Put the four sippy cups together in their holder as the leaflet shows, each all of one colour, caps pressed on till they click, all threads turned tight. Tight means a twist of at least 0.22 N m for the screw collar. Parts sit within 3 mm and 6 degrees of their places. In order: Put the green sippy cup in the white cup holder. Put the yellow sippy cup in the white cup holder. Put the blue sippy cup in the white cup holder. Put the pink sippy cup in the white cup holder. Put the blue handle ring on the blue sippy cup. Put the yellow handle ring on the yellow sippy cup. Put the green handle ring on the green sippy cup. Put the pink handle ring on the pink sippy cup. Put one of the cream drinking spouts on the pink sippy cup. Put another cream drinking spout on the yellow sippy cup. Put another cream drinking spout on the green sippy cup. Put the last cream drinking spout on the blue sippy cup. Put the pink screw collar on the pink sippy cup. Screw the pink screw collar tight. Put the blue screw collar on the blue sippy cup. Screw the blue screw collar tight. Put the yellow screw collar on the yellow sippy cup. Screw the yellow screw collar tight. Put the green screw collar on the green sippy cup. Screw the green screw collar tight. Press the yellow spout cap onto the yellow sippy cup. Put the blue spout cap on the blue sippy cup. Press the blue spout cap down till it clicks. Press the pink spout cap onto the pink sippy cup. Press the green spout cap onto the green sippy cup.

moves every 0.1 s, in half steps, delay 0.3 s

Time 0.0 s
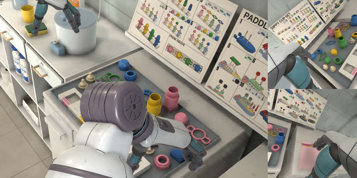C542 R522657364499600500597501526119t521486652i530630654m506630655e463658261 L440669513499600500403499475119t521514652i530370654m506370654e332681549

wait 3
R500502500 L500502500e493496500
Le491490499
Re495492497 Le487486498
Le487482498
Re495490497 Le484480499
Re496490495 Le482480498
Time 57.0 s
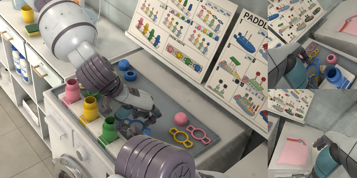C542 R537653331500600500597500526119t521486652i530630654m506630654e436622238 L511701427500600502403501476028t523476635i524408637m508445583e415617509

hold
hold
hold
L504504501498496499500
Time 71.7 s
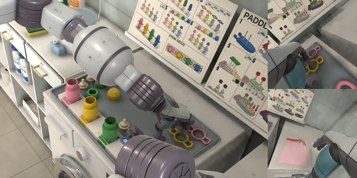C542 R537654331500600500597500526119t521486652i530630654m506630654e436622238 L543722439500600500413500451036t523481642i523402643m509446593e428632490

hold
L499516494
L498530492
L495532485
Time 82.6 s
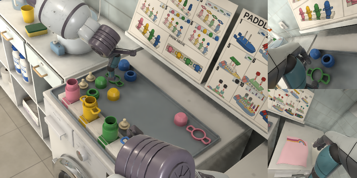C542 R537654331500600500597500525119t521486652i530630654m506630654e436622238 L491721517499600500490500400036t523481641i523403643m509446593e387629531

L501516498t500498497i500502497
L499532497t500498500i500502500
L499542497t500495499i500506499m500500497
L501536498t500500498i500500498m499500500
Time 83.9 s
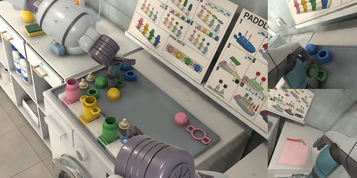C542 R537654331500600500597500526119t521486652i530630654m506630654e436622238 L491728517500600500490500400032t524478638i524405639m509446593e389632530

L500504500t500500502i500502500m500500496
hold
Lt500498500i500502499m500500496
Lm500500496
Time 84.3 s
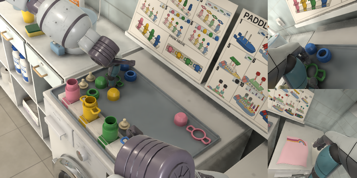C542 R537653331500600500597500526119t521486652i530630654m506630654e436622238 L491729517500600501490501400028t524476634i525408635m509446593e389633529

L500502500
L500494500m500500496
L501472496
L500448486e499472504
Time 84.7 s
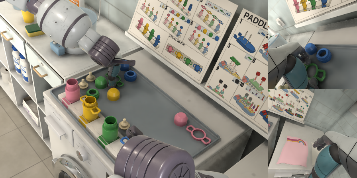C542 R537654330500600500597500526119t521486652i530630654m506630654e436622238 L491729517500600500490500400028t524476635i524408635m509446588e389633529

L500434457e507466500
L500436428
L501450405
L500460395
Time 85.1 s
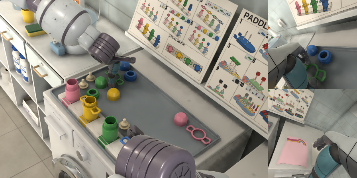C542 R537654331500600500597500526119t521486652i530630654m506630654e436622238 L491724516500600501490501400028t524476635i524408635m509446584e388630530

L499470389
L501468388
L500468387
L500466387
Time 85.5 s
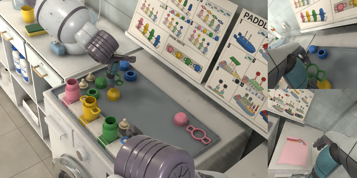C542 R537654330500600500597500525119t521486652i530630654m506630654e436622238 L491713499501600501490501400028t524476635i524408635m509446584e393627528

L499468389e556484455
L500468387e560456449
L501466388e567424439
L502466388499502502500e569404428
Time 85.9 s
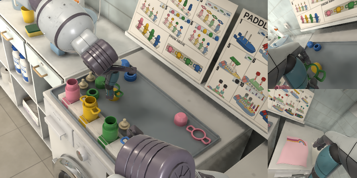C542 R537654331500600500597500526119t521486652i530630654m506630654e436622238 L491706476501600501490501400028t524476635i524408635m509446584e403626520

L499470389e566408421
L500476395e557438425
L500500423t501498498i500503499m500500499e542482444
L500528457e526514467
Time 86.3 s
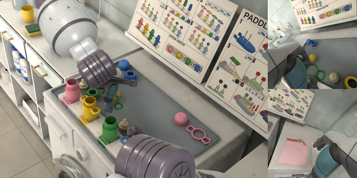C542 R537654331500600500597500525119t521486652i530630654m506630654e436622238 L491700454501600501490501401028t524476635i524408635m509446584e416613508

L498530484e512518486
Lt500496499i500504500
L502498501
hold
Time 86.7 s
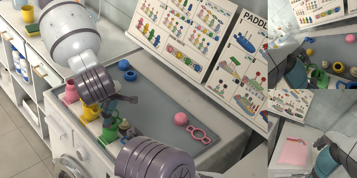C542 R537654330500600500597500525119t521486652i530630654m506630654e436622238 L490699437500600501489501401028t524475634i524408635m509446583e425607496

hold
hold
L502500501
L502498501
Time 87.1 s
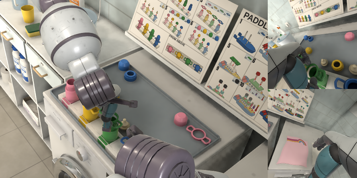C542 R537654331500600500597500526119t521486652i530630654m506630654e436622238 L490701437500600500489500401027t524475634i524409636m509446583e425608496

hold
hold
hold
L498506499500498500500
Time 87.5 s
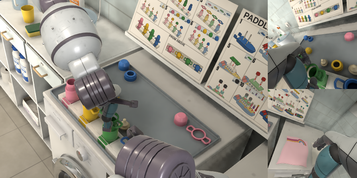C542 R537654331500600500597500526119t521486652i530630654m506630654e436622238 L491701437500600500489500401027t524475634i524409636m509446583e425608496

L497512501
L499516502500498500500
L499516502
L500522500
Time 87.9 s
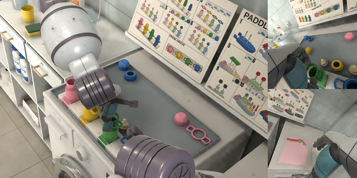C542 R537654331500600500597500526119t521486652i530630654m506630654e436622238 L490701437500600500490500400027t524475634i524409636m509446583e425608496

L500526500
L500530500
L500526500
L500518500
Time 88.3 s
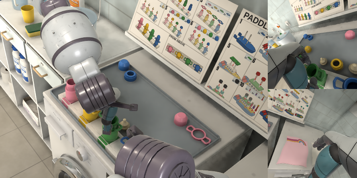C542 R537654331500600500597500526119t521486652i530630654m506630654e436622238 L490706437500600500491500400027t524475634i524409636m509446583e426611495

hold
hold
hold
hold
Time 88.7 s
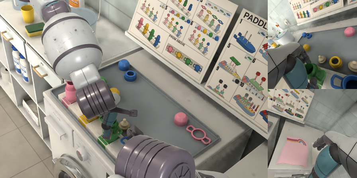C542 R537654331500600500597500526119t521486652i530630654m506630654e436622238 L490710437500600500491500400027t524475634i524409636m509446583e426613495

hold
hold
L498502499
hold
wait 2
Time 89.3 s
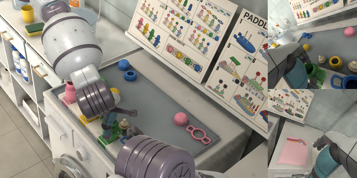C542 R537654331500600500597500526119t521486652i530630654m506630654e436622238 L490710437500600500491500400027t524475634i524409636m509446583e426613495

L500500500t500499499i500502499
L500498500t500501500i500501500
Li500500501
Lt500501500i500499502
Lt500501500i499499503
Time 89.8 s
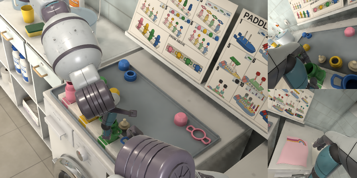C542 R537654331500600500597500526119t521486652i530630654m506630654e436622238 L490710437500600500491500400028t524475634i524408636m509446583e426613495

L500496500t500502501i499499504
L500474500t500504505i498497508
L506452502500502500500t498504506i499497506m500500501
L536456504500514500500t498503506i499498502m500500505
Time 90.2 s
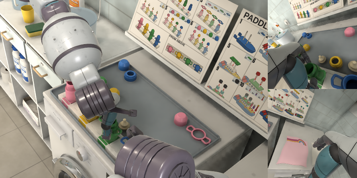C542 R537654331500600500597500526119t521486652i530630654m506630654e436622238 L490710437500600500491500400030t524477634i524407639m509446583e426613495

L568482506500528500500t497501503i500499498m500500507
L595508508500538500500m500500507
L607524508500542500500t501500500m500500505
L612530509501544498500t501500500
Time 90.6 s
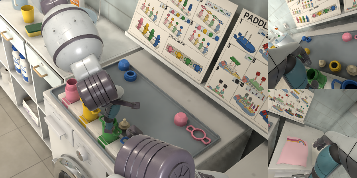C542 R537653331500600500597500526119t521486652i530630654m506630654e436622238 L495702438500600500484500401036t522481641i523404645m509446586e426609496

L610530510501546498500e514512478
L609528509501546496500m500500501e514514478
L608528511501546496500
L609530509499546497500
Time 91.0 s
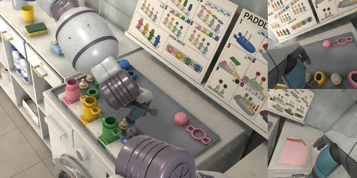C542 R537654331500600500597500525119t521486652i530630654m506630654e436622238 L516707439499600501457500410036t522481641i523403643m509446592e429610491

L610530510499544497500
L610532510498544496500
L603532510499542494500
L580534509499534494500
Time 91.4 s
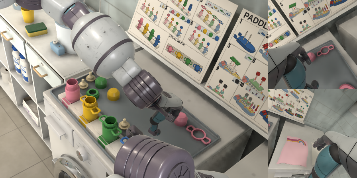C542 R537653331500600500597500525119t521486652i530630654m506630654e436622238 L538713441498600501430499428036t522481641i523403643m509446593e432614485

L552534505499522494500
L525524502
hold
hold
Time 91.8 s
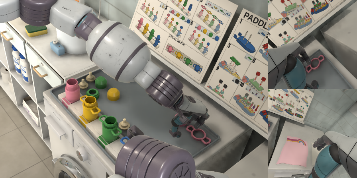C542 R537654331500600500597500525119t521486652i530630654m506630654e436622238 L556719443498600501414499449036t522481641i523403643m509446593e436623478

L500502500501500498500
L500502500
L500504500
L496518499
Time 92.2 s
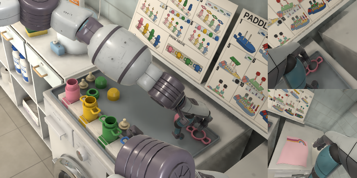C542 R537653331500600500597500526119t521486652i530630654m506630654e436622238 L558721443500600500413500451036t522481641i523403643m509446593e437625476

L491532499
L483532496
L478518493
L474506492
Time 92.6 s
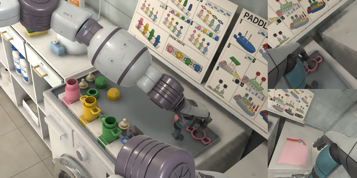C542 R537654331500600500597500526119t521486652i530630654m506630654e436622238 L558724443500600501413501451036t522481641i523403643m509446593e437626476

L473502494
L471500493
L474500492
L484498495
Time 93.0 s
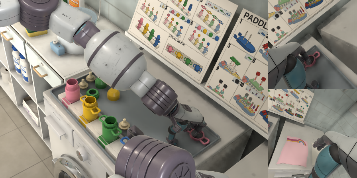C542 R537654331500600500597500526119t521486652i530630654m506630654e436622238 L553727441501600501413501450036t522481641i523403643m509446593e435627479

L496496499
L503486499
L508476503
L522472510500496500500
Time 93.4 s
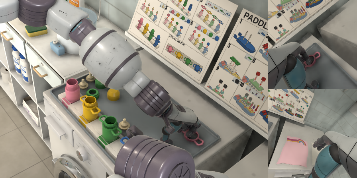C542 R537654331500600500597500526119t521486652i530630654m506630654e436622238 L549727440501600501413501451036t522481641i523403643m509446593e434626482

L537476520500492500500
L548488525499488502500
L550500526500488500500
L533506515500492500500
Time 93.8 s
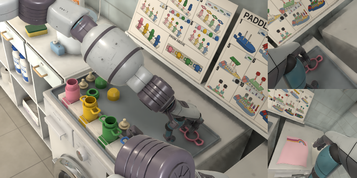C542 R537653331500600500597500526119t521486652i530630654m506630654e436622238 L552722442501600501414501449036t522481641i523403643m509446593e434624481

L514502507
hold
hold
hold
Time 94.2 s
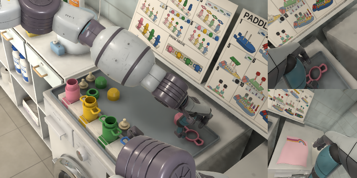C542 R537654330500600500597500525119t521486652i530630654m506630654e436622238 L560722446499600500418499443036t522481641i523403643m509446593e438627474

hold
L502514501t500499500i500501500
L501526503t501496499i501504499m500500499
L499534502t501499498i501501498m500499500
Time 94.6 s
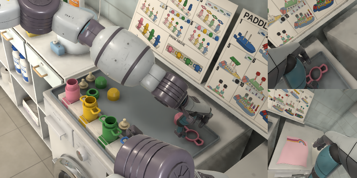C542 R537653331500600500597500526119t521486652i530630654m506630654e436622238 L560722446500600500418500443036t522481641i523403643m509446593e438627473

L500528500t500498500i500502500m500500499
L500518500t500495499i500505499m500500497
Lt501500500i500500499m500501500
Lt500497499i500502499m500500499
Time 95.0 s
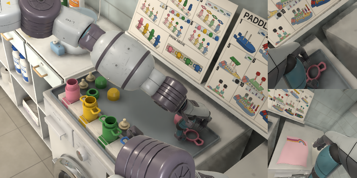C542 R537654331500600500597500526119t521486652i530630654m506630654e436622238 L560727446500600500418500443033t523479640i523405642m509445593e438631472

Lt501495499i501504499m500500496
Lt500501497i500499497m500500501
L500508500t501501496i500498498m500500503
L501510498t500501500i500498500m500500503
